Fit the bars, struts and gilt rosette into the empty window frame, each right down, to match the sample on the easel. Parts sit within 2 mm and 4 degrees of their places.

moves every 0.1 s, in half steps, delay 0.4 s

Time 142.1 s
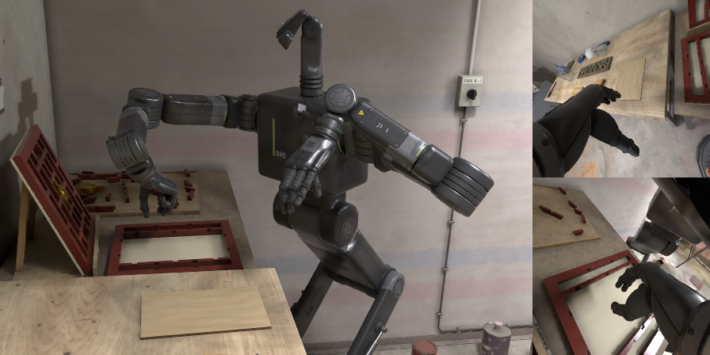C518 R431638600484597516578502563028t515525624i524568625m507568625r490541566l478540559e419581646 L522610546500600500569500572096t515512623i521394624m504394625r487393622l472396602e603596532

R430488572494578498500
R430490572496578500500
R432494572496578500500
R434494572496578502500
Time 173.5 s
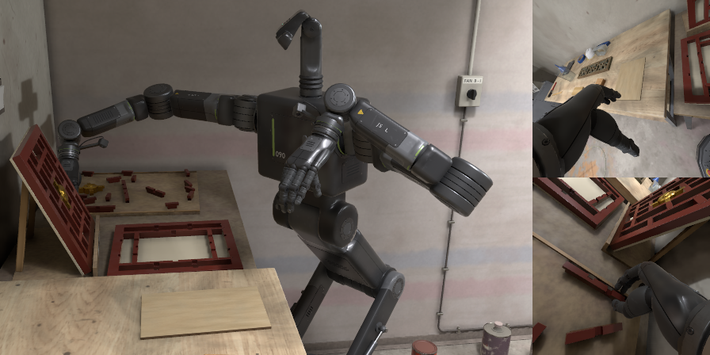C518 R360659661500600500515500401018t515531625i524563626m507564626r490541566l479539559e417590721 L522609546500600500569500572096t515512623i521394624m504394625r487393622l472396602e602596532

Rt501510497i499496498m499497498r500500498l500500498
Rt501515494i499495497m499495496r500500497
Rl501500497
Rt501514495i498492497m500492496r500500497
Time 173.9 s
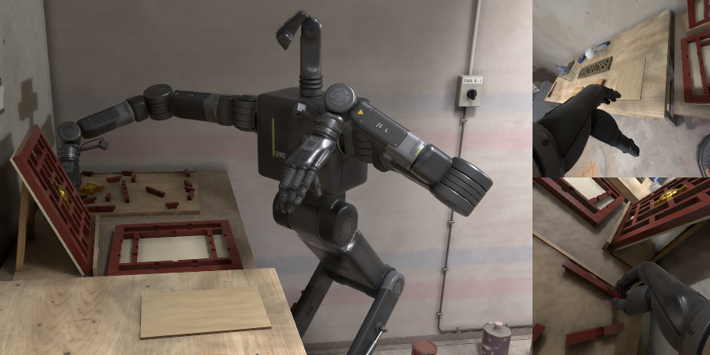C518 R360660661500600500515500401009t515534625i524558626m507558626r490541566l479539559e417590721 L522609546500600500569500572096t515512623i521394624m504394625r487393622l472396602e602596532

R502494500m500492497r500500497l501501498
R502486500l500500498
R502470498r500500497l500500498
R508456498
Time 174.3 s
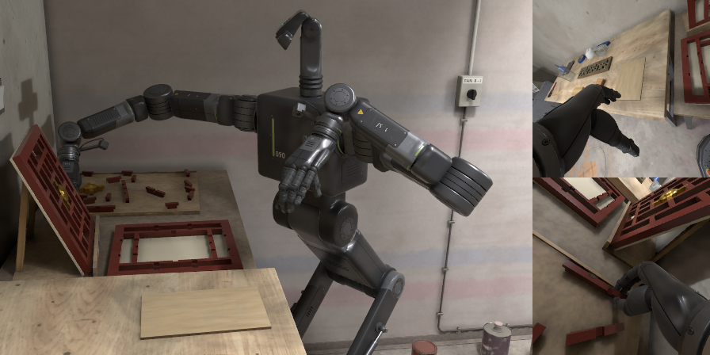C518 R360660661500600500515500401007t515536624i524558625m506558625r490541564l479539557e417590721 L522609546500600500569500572096t515512623i521394624m504394625r487393622l472396602e602596532

R536444499500498500500m499493497r500501497l500501498
R574440499
R608446496502498498500
R626460490r500501498l500501498
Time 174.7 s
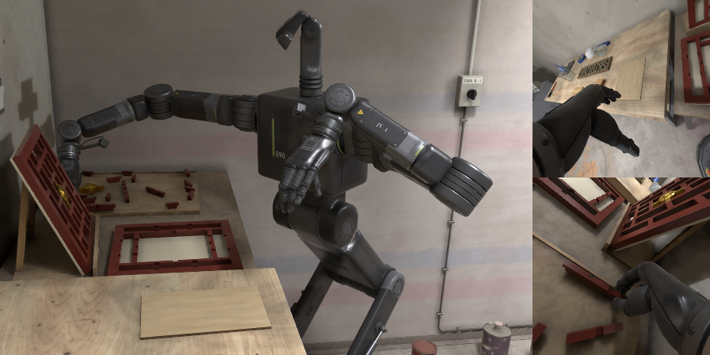C518 R361658661500600500515500401007t515535624i523557625m507557625r490540561l479540555e417590722 L522609546500600500569500572096t515512623i521394624m504394625r487393622l472396602e602596532

R633472477502498498500
R633480467502498498500
R632486453504498498500
R626490442504498496500
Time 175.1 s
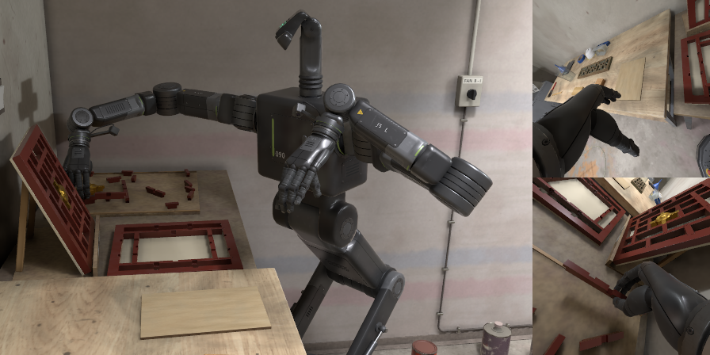C518 R372648661500600501516501401007t515535624i523557625m506558625r490541558l478541553e423590732 L522609546500600500569500572096t515512623i521394624m504394625r487393622l472396602e602596532

R618496426
R611498414502496496500
R603504404
R592506397502498498500e441466420 Le500498500
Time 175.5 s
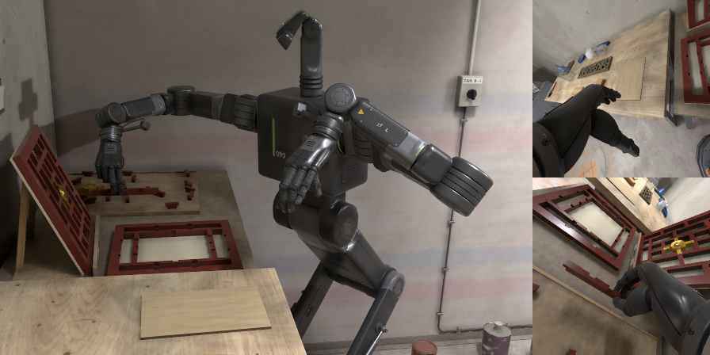C518 R398644655501600502517502401007t515535624i523557625m506558625r490542556l478541551e431593742 L522609546500600500569500572096t515512623i521394624m504394625r487393622l472396602e602596532

R582512387502498498500e432454394
R568516386e436452376
R560526388502498498500e443464368
R547532400e458476375
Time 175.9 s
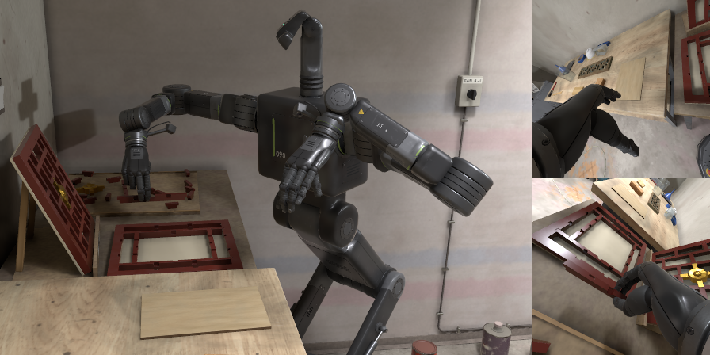C518 R420644640502600505519504402007t515535624i523557625m506557625r490542556l478541551e426591736 L522609546500600500569500572096t515512623i521394624m504394625r487393622l472396602e602596532

R528536431
R513538466
R502526490
hold
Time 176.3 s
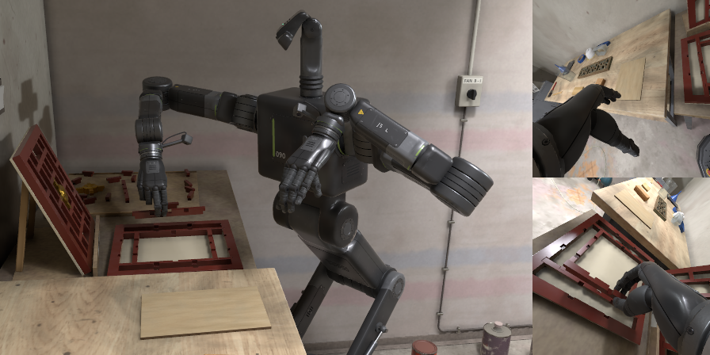C518 R434647618503600507520506402007t515535624i523557625m506557625r490542556l478541551e414582714 L522609546500600500569500572096t515512623i521394624m504394625r487393622l472396602e602596532

R498500502500500500500
hold
hold
hold
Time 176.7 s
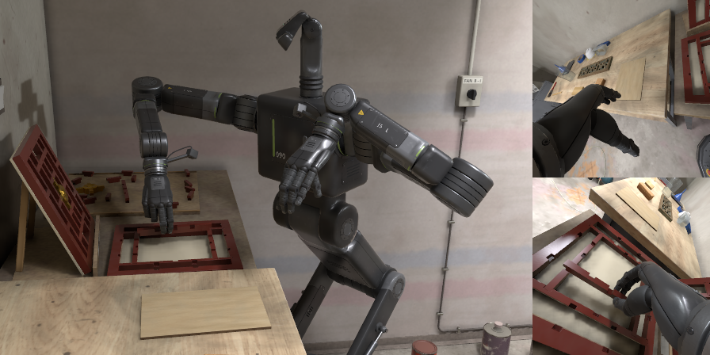C518 R438654609503600507521506402007t515535624i523557625m506557625r490542556l478541551e411582701 L522609546500600500569500572096t515512623i521394624m504394625r487393622l472396602e602596532

hold
hold
hold
hold
R498500502
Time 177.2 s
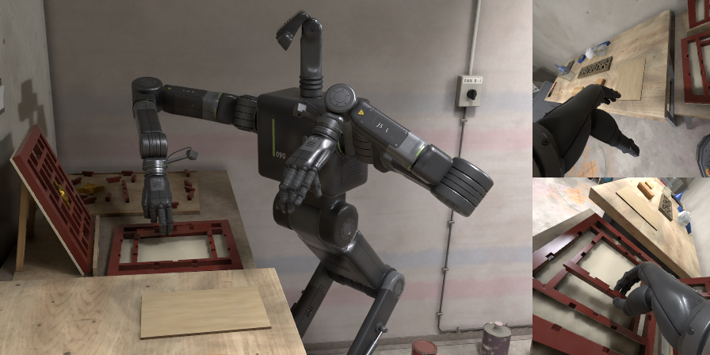C518 R438654609503600507521506402007t515535624i523557625m506557625r490542556l478541551e411582701 L522609546500600500569500572096t515512623i521394624m504394625r487393622l472396602e602596532

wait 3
R500508500
R500518502502500498500
R500520502
R500514500
R496510500500500502500
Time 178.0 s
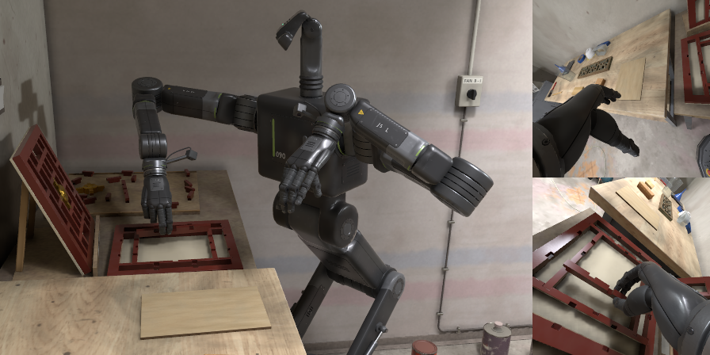C518 R438654609503600507521506402007t515535624i523557625m506557625r490542556l478541551e411582701 L522609546500600500569500572096t515512623i521394624m504394625r487393622l472396602e602596532

R494506500498500504500
R496506500498500508500
R502506500498500508500
R502504496
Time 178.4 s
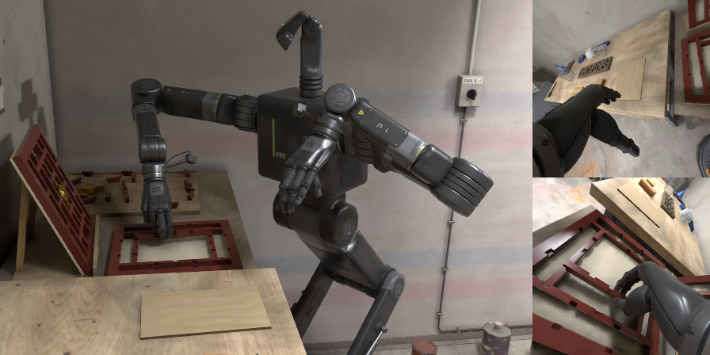C518 R438658609504600508521507402007t515535624i523557625m506557625r490542556l478541551e410583700 L522609546500600500569500572096t515512623i521394624m504394625r487393622l472396602e602596532

R502504494
R502506492498500498500
R502508492496500496500
R502510496492502496500
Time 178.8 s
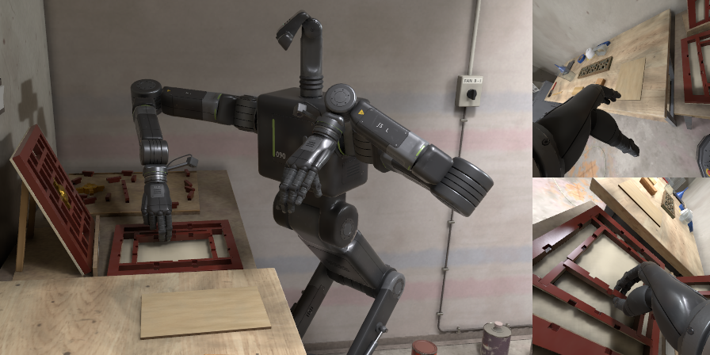C518 R437659609500600507521507402007t515535624i523558625m506557625r490542556l478541551e410584700 L522609546500600500569500572096t515512623i521394624m504394625r487393622l472396602e602596532

R500506498488504496500
R500502504486504498500
R500500508488502500500
R500502508
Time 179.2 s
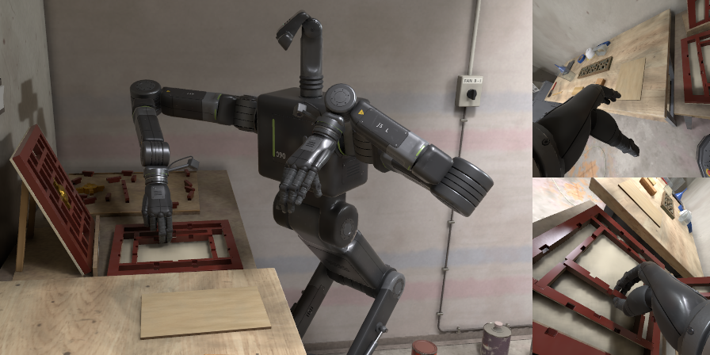C518 R438660608500600506520506402007t515535624i523557625m506557625r490542556l478541551e410584699 L522609546500600500569500572096t515512623i521394624m504394625r487393622l472396602e602596532

R500504504
hold
R500504502500500500500
hold
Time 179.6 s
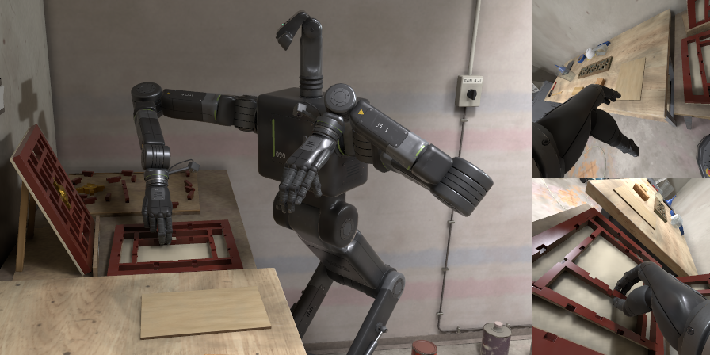C518 R438661608502600498519498402007t515535624i523557625m506557625r490542556l478541551e410587703 L522609546500600500569500572096t515512623i521394624m504394625r487393622l472396602e602596532

hold
R500502502t500511497i500495499m500495498r500501500
Rt500504499i500498499m500498499
R500500502t500499500i500501500m500501500r500499500
Rt500499500m500501500r500499500
R500498502t500498500i499502500m500502500
R500494502t500498500i500502500m500502500
R498476504500498500500t500495500i500506500m500507500r500500501l500499501
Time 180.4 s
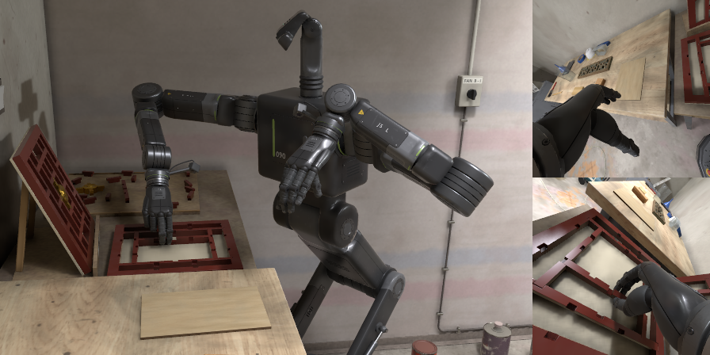C518 R438661608501600496519496402008t515534625i524558625m506557625r490543556l478541551e411587704 L522609546500600500569500572096t515512623i521394624m504394625r487393622l472396602e602596532

R494456510500494500500t500493500i500508500m500509500r500498503l501498503
R481446535500482500500i500507500r500499506l501498505
R468448561502468502500
R455456586502456500500r500500503
R447464602502446500500r500500502l500500502
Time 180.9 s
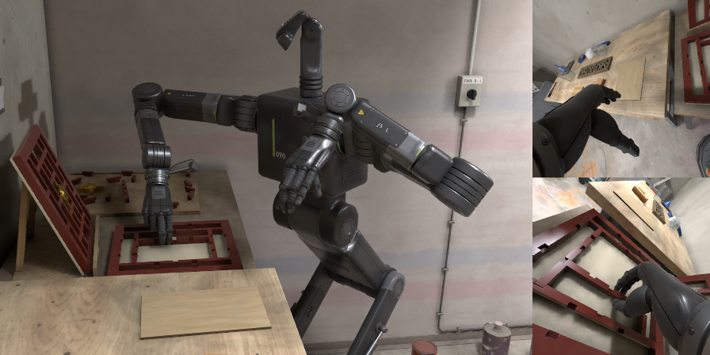C518 R438660608501600497519497402015t515531625i523561625m506561626r490542557l478541551e411587704 L522609546500600500569500572096t515512623i521394624m504394625r487393622l472396602e602596532

R440472614500440500500r500500502
R438478622500436500500r500500502l500500502
R436484626502434500500r500500502l500500502
R434490626504432500500r500500502
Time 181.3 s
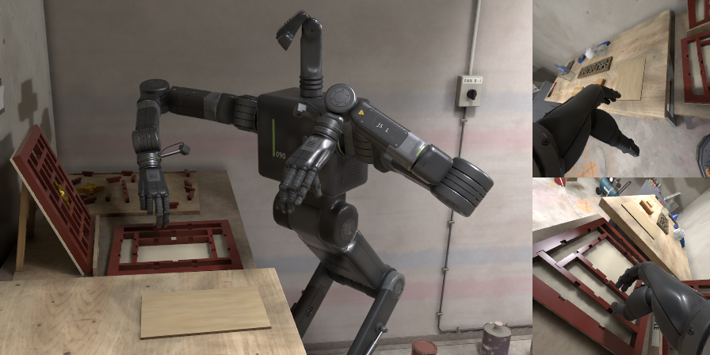C518 R432650618501600498536498407028t515526625i523568625m506569626r490540562l479539556e415586716 L522609546500600500569500572096t515512623i521394624m504394625r487393622l472396602e602596532

R432494626504432500500
R432498626504432500500
R434502626502434502500
R434506628504432502500
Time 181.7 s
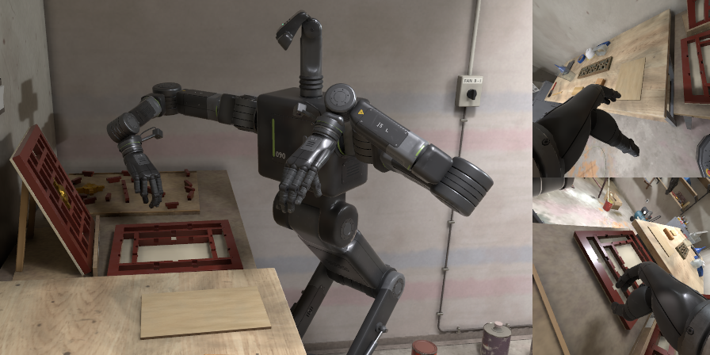C518 R421646641501600497570497429028t515525625i523568625m506569626r490540565l479539558e422589730 L522609546500600500569500572096t515512623i521394624m504394625r487393622l472396602e602596532

R432510628504434502500
R432514626504434502500
R436522620504436502500
R446530606504442502500
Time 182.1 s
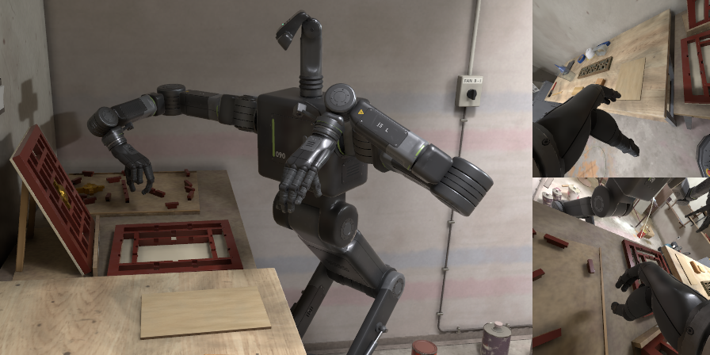C518 R408645666501600498594498466028t515525625i523568625m506569626r490540566l478539559e424591734 L522609546500600500569500572096t515512623i521394624m504394625r487393622l472396602e602596532

R459536581504456502500
R476540547504476502500
R489534520504488502500
R498518504502496502500
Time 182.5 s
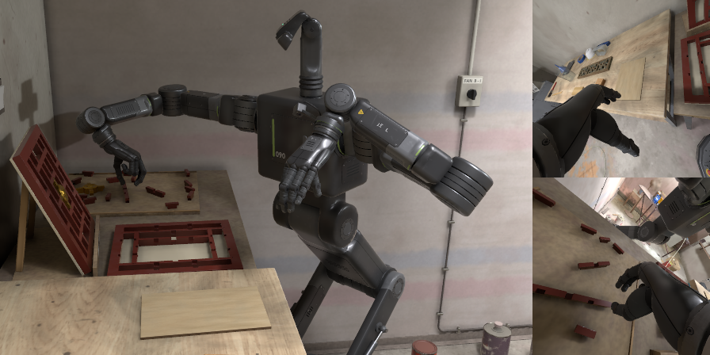C518 R395648690501600498600499509028t515525625i523568625m506569626r490540566l478539559e425591735 L522609546500600500569500572096t515512623i521394624m504394625r487393622l472396602e602596532

R500504500
hold
hold
hold
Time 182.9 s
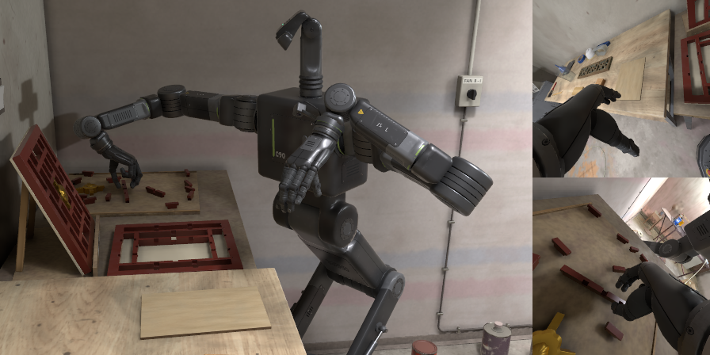C518 R389655701501600499596500529028t515525625i523568625m506569626r490540566l478539559e425592734 L522609546500600500569500572096t515512623i521394624m504394625r487393622l472396602e602596532

hold
R502498496
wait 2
R500498498
hold
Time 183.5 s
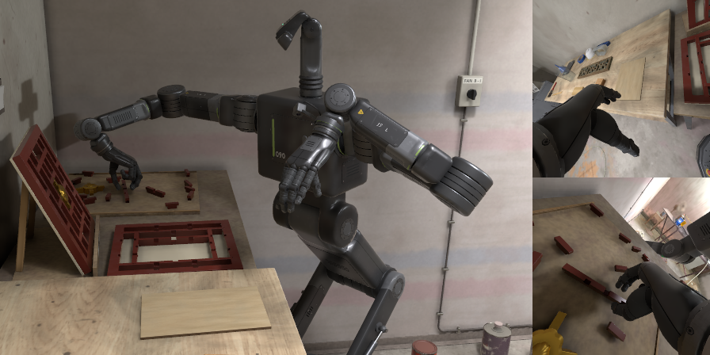C518 R389656701500600499595500530028t515525625i523568625m506569626r490540566l478539559e425592734 L522609546500600500569500572096t515512623i521394624m504394625r487393622l472396602e602596532

hold
R500512498t500506500i500495500m500494500
R498524500502500500500
R500524500t500506500i500495500m500494500
R500514500t500505500i500494500m500494500
Rt500505500i500495500m500494500
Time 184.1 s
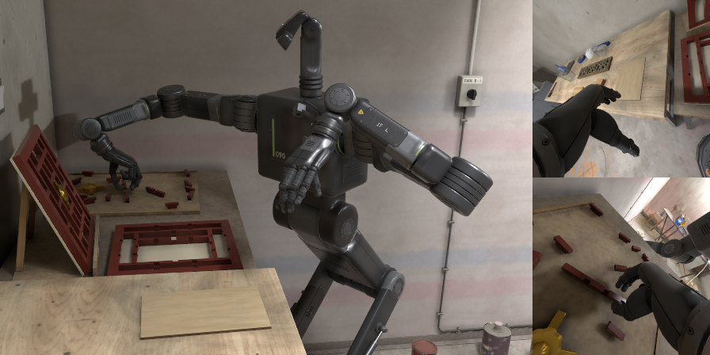C518 R389656701500600499595500530028t515525625i523568625m506569626r490540566l478539559e425592734 L522609546500600500569500572096t515512623i521394624m504394625r487393622l472396602e602596532

Rt500505500i500494500m500494500
Rt500503500i500494500
Rt500503499i500498499m500498499
Rt501509497i499497498m499496497r500500499
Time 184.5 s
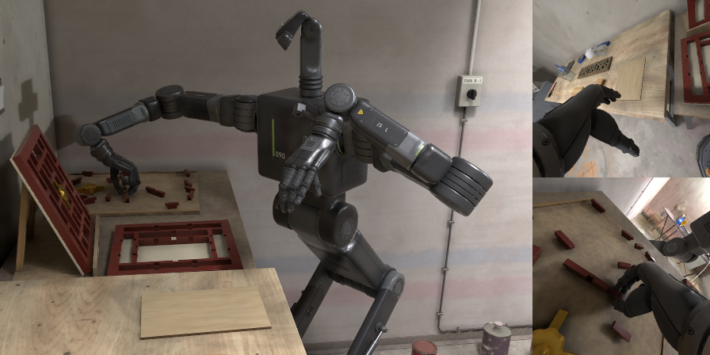C518 R389661701500600500595500530012t515533625i523561626m506560626r490540566l478539559e424592733 L522609546500600500569500572096t515512623i521394624m504394625r487393622l472396602e602596532

Rt502514495i499496497m499494496r500500497l501500497
Rt502515495i499494498
Rm500493497r500500497
R502494498t501513496r500500497l501501498
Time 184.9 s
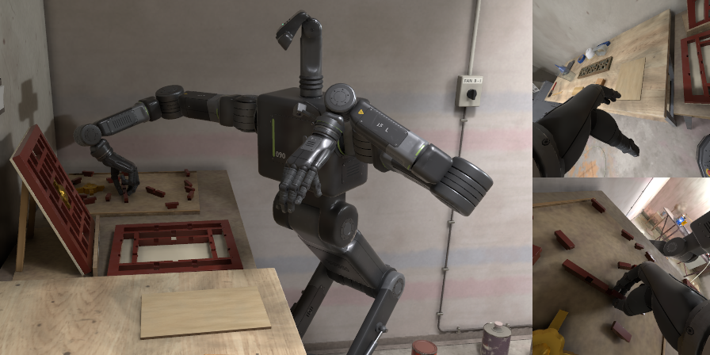C518 R389660701500600500595500530009t515533625i524557626m507558626r490540566l478539559e424592733 L522609546500600500569500572096t515512623i521394624m504394625r487393622l472396602e602596532

R502486498l501501498
R500470498r500500497l500500498
R502458494500502502500l500500498
R515446465500514502500r499500497l500500498
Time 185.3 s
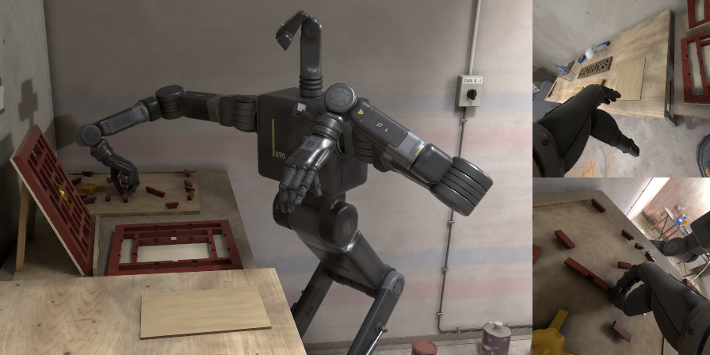C518 R389661701500600500595500530007t515535624i524558626m506558625r490540562l479539556e424592733 L522609546500600500569500572096t515512623i521394624m504394625r487393622l472396602e602596532

R532444433500528502500
R545450400500540500500r500501498l500501498
R552462384502548502500
R558474376502552500500
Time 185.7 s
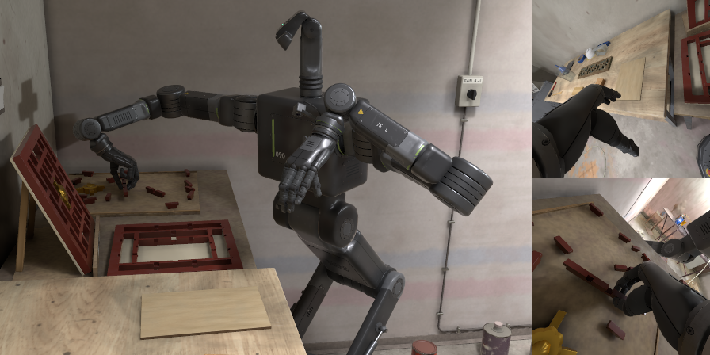C518 R389655700499600500596500529007t515535624i524558626m507557625r491540559l479540553e425592734 L522609546500600500569500572096t515512623i521394624m504394625r487393622l472396602e602596532

R560480374500552500500r499501499l500501499
R560486372500552500500
R558488374500552502500e481490475
R558492374500554502500r500502499
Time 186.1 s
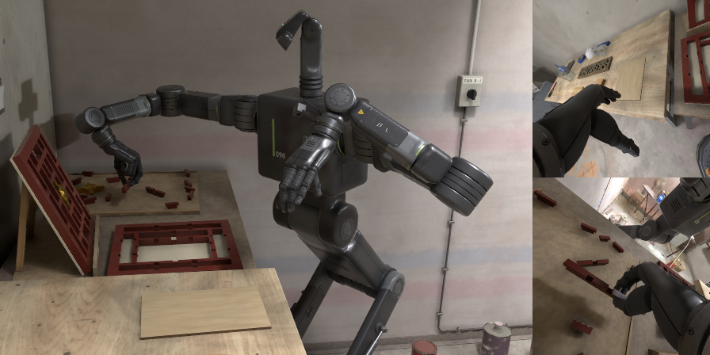C518 R398646682498600502600502502007t515535624i524558626m507557625r490541557l479541551e424591733 L522609546500600500569500572096t515512623i521394624m504394625r487393622l472396602e602596532

R560494372500554502500
R560498372500554500500
R558498372500552500500
R558500374500554500500e474488441
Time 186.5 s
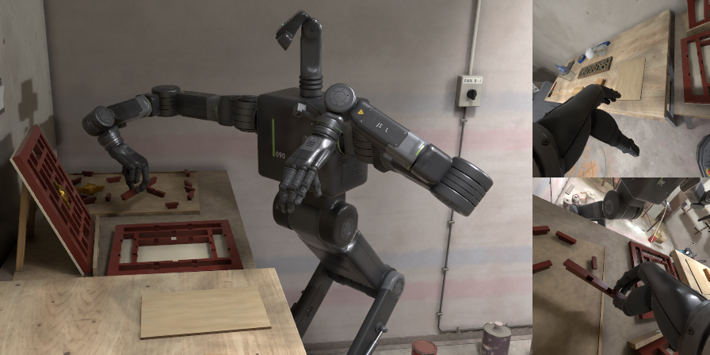C518 R409644658498600503595503468007t515535624i524558626m507557625r490542556l478542551e421591728 L522609546500600500569500572096t515512623i521394624m504394625r487393622l472396602e602596532

R558504372500554500500e474484433
R558506374500554502500e475482425
R558508372500552502500e475484409 Le500500500
R558512374500552500500e479482401
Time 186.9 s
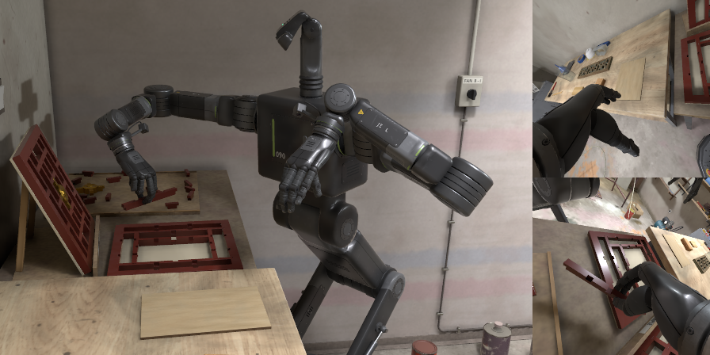C518 R420643634499600506578504438007t515535624i524558626m507557625r490543556l478542550e416589719 L522609546500600500569500572096t515512623i521394624m504394625r487393622l472396602e602596532

R556520378500552500500e484482392
R552522386498548500500e494480386
R545528400498542500500
R530536435498528500500
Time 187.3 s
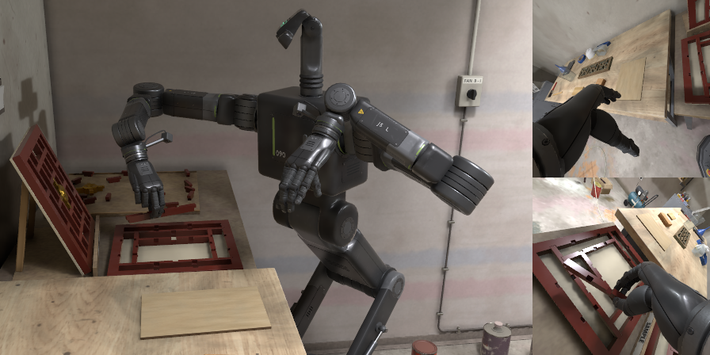C518 R431645609501600507552506415007t515535624i524558626m507557625r490543556l478542550e411586704 L522609546500600500569500572096t515512623i521394624m504394625r487393622l472396602e603596532

R517540467498516502500
R504526492
R500512500
Rt500513496i499493498m499494498
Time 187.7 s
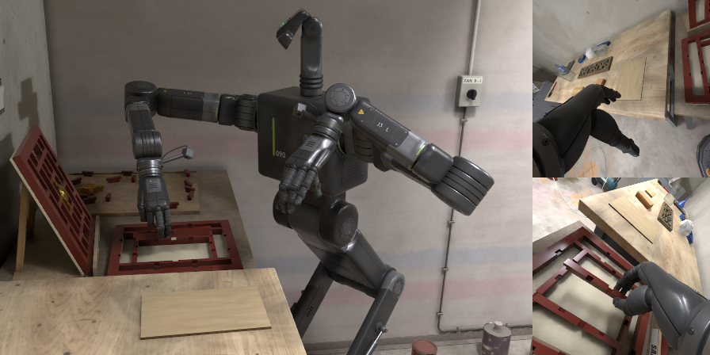C518 R441650589504600508524507403007t515535624i524558626m507557625r490543556l478542550e409582683 L522609546500600500569500572096t515512623i521394624m504394625r487393622l472396602e603596532

hold
hold
hold
hold
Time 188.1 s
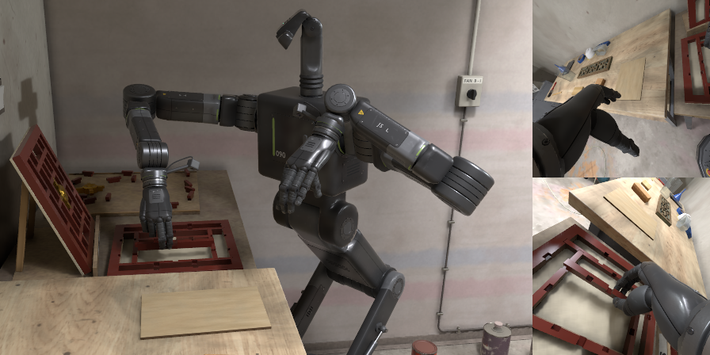C518 R442654586503600507519506402007t515535624i524558626m507557625r490543556l478542550e409584677 L522609546500600500569500572096t515512623i521394624m504394625r487393622l472396602e603596532

R500498504
hold
R500498504
hold
hold
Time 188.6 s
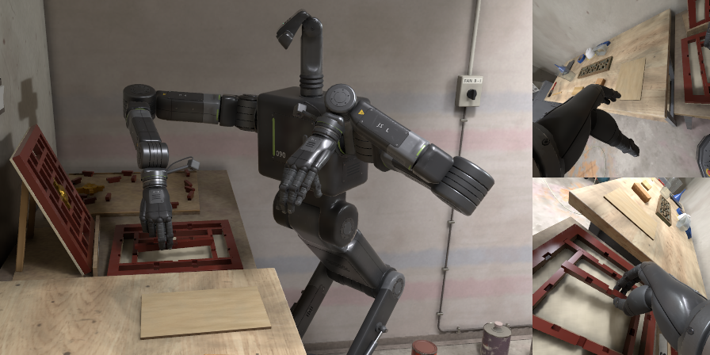C518 R442654586503600507520506402007t514535624i524557626m506558626r490543556l478542550e409584677 L522609546500600500569500572096t515512623i521394624m504394625r487393622l472396602e603596532

hold
hold
Rt502513496i498493497m500493497
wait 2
R500508502500502498500
R502516502502506498500
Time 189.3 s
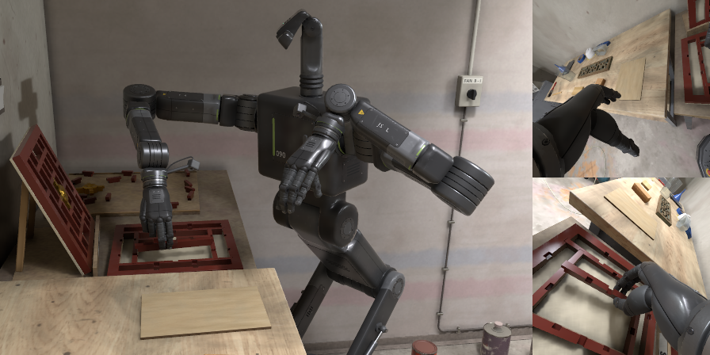C518 R442654586503600507520506402007t514535624i524557626m506558626r490543556l478542550e409584678 L522609546500600500569500572096t515512623i521394624m504394625r487393622l472396602e603596532

R502520504
R500514502
R496510502
R494506500498500504500
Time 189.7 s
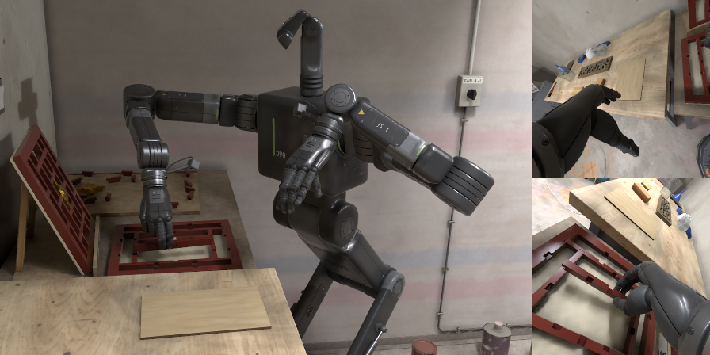C518 R442655586503600507519506402007t514535624i523557625m506558626r490543556l478542550e409584678 L522609546500600500569500572096t515512623i521394624m504394625r487393622l472396602e603596532

R498504500498500506500
R502504500496500508500
R502502498
R502502496e502494488
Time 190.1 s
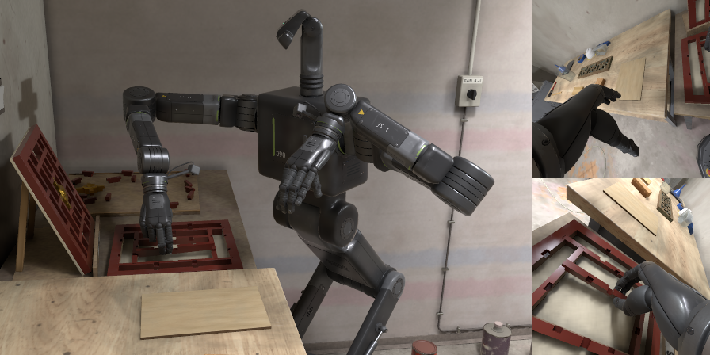C518 R442658587504600508517507402007t514535624i523557625m506558626r490543556l478542550e409586677 L522609546500600500569500572096t515512623i521394624m504394625r487393622l472396602e603596532

R502504494500500498500
R502506494498500496500
R500504494492502496500
R500504498488504496500
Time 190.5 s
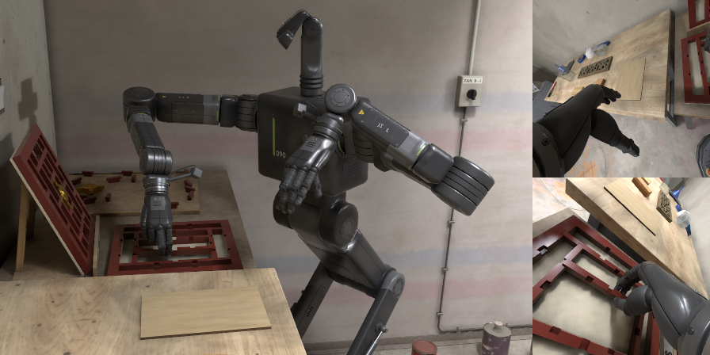C518 R441659586500600506517506402007t515535624i523557625m506557626r490543556l478542550e409586677 L522609546500600500569500572096t515512623i521394624m504394625r487393622l472396602e603596532

R500502506486504498500
R500502510488502500500
R500504508492500502500
R502504504
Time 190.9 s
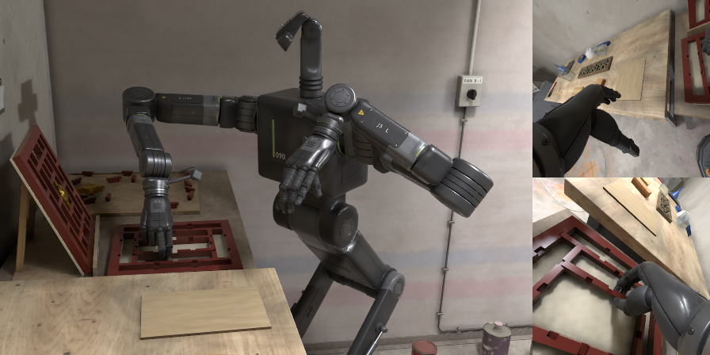C518 R442660585502600504516504401007t515535625i523557625m506557626r490543556l478542550e409586676 L522609546500600500569500572096t515512623i521394624m504394625r487393622l472396602e602596532

hold
hold
hold
Rt502507498i500497499m500497499
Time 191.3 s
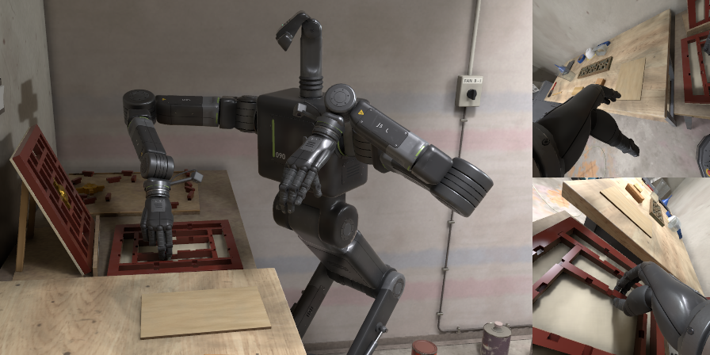C518 R442661585502600496515496401007t514534625i523557625m506557626r490543556l478542550e409589680 L522609546500600500569500572096t515512623i521394624m504394625r487393622l472396602e602596532

R500500502t500499500i500499500m500499500
Ri500501500m500501500
R500498502t500499500i500502500m500502500
Rt500498500i500503500m500503500
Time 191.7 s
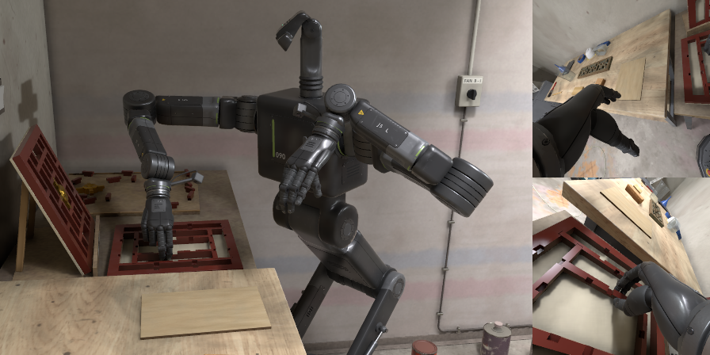C518 R442661585501600496515496401007t514534625i523557625m506557626r490543556l478542550e409589680 L522609546500600500569500572096t515512623i521394624m504394625r487393622l472396602e602596532

R500492502t500497500i500503500m500503500
R498474506t500493500i500508500m500508500r500498504l500499503
R490456512500498500500t501494499i500508500m500508499
R467444537500494502500r500498507l501498506
